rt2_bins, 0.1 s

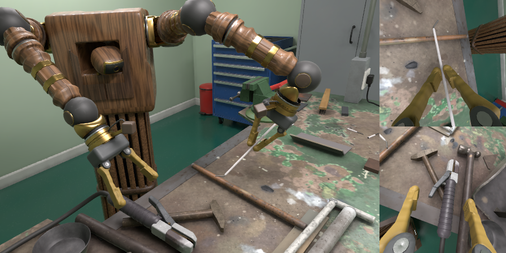R 581 142 937, 37 54 -76, 81 -58 -1, 94. L 460 446 960, -20 -43 -88, -64 -62 45, 4. Camera 1095 242 1304, -91 5 -40, 7 100 -5

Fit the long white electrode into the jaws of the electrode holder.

0 128 128 128 128 128 128 15 129 129 128 130 129 131 255
